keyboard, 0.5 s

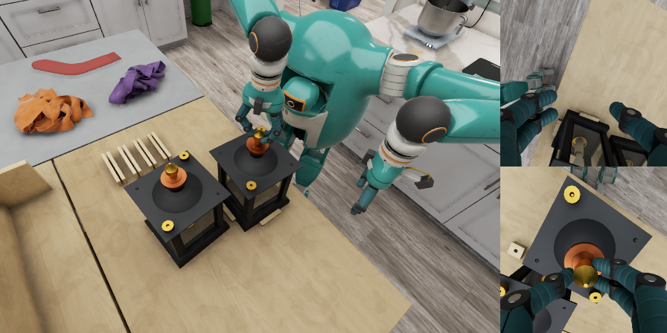R 51 470 447, 0 100 0, 95 0 -31, 18, tips 0 -18 145, 12 17 146, -12 17 146. L 283 503 301, 0 100 0, -53 0 -85, 59, tips 0 38 145, 12 -38 147, -12 -37 147. Base. Camera 770, 5 80 59, 100 -7 0

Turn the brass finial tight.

R> w1 e11 x15 thumb 0 -6 3 index 0 4 2 middle 0 4 2
